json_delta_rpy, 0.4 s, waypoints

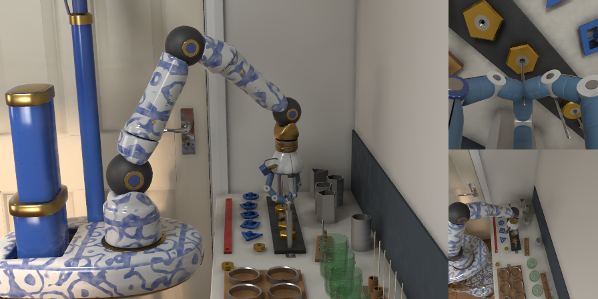R 449 157 87, -2 2 -100, -29 96 3, 0, tips 0 -7 131, 7 3 132, -7 4 132. Base. Camera 326 -1632 720, -2 97 -26, 100 1 -3

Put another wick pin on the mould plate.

{"arm": {"position": {"x": 0.0, "y": 0.0, "z": 0.1}, "grip": 0.03, "thumb": {"thumb_x": 0.0, "thumb_y": -3.0, "thumb_z": -0.1}, "index": {"index_x": 1.5, "index_y": 0.7, "index_z": 0.2}, "middle": {"middle_x": -1.2, "middle_y": 0.6, "middle_z": 0.2}}, "base": {"forward": 0.0, "left": 0.1, "turn_left": 0.0}}
